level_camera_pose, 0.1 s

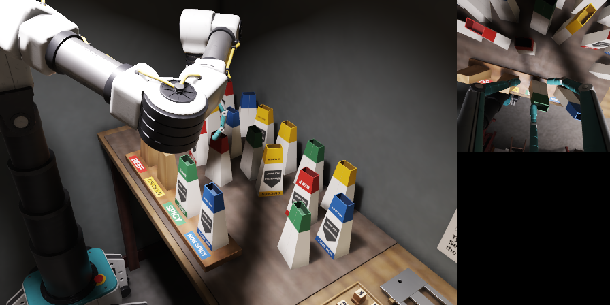R -60 578 899, 1 100 -1, 32 -2 -95, 68, tips 0 -40 199, 35 20 200, -36 20 199. Base. Camera 1616, 2 58 82, 100 -3 0
R485644475501600499532498405068t500500500i500500500m500500500 B500500500

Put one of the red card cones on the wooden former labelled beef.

R489647482500600499491499400068t500501500
